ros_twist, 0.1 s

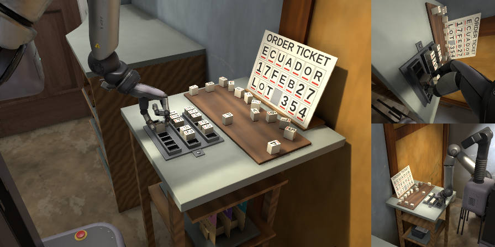R 364 -82 837, 3 -47 -88, 100 7 0, 11, tips 13 24 105, 12 57 106, 5 37 56, -8 35 50. Base. Camera 210 -701 1261, 28 78 -55, 93 -36 -2

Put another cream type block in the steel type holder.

twist: {linear: {x: 0.000, y: 0.002, z: -0.013}, angular: {x: 0.00, y: 0.00, z: 0.00}}
gripper: {position: 0.000}
thumb: {thumb_x: 0.000, thumb_y: 0.000, thumb_z: 0.000}
index: {index_x: 0.000, index_y: 0.000, index_z: 0.000}
middle: {middle_x: 0.000, middle_y: 0.000, middle_z: 0.000}
ring: {ring_x: 0.000, ring_y: 0.000, ring_z: 0.000}
cmd_vel: {linear: {x: 0.000, y: 0.000}, angular: {z: 0.00}}
